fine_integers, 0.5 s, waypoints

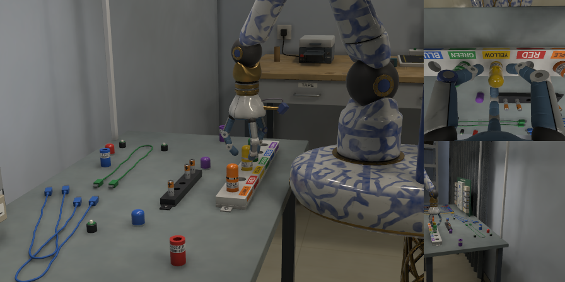R 353 -48 73, 0 -1 -100, 50 86 -1, 47, tips 0 -31 146, 28 16 146, -27 15 146. Base. Camera 61 1266 489, 27 -92 -28, -96 -28 -2
35273,-4838,7348,8210,30321,-223,4718,0,-3081,14603,2823,1633,14613,-2729,1541,14636,0,0,0

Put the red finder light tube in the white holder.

35579,-851,13649,8211,30318,-220,4792,0,-3071,14602,2773,1567,14645,-2793,1559,14667,-5,7,2
